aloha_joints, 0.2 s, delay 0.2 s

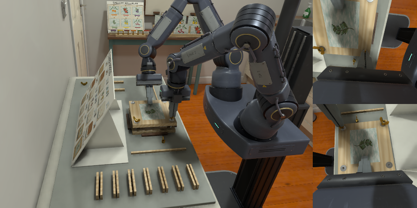R joints -10 37 -14 107 35 43 -119, 446 -83 80, 0 57 -82, 100 0 0, 0. L joints -7 37 28 113 -44 54 -25, 374 42 97, 0 0 -100, -100 -1 0, 2. Torso joints 533. Base. Camera 619 835 656, -18 -83 -53, -98 17 7
[-0.122, 0.654, 0.495, 1.975, -0.762, 0.938, -0.434, 0.02, -0.183, 0.647, -0.242, 1.872, 0.617, 0.742, -2.069, 0.00, 0.533, 0.000, 0.000, 0.000]

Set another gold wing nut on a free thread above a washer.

[-0.123, 0.659, 0.490, 1.977, -0.768, 0.930, -0.431, 0.00, -0.182, 0.654, -0.241, 1.872, 0.619, 0.734, -2.071, 0.00, 0.533, 0.000, 0.000, 0.000]
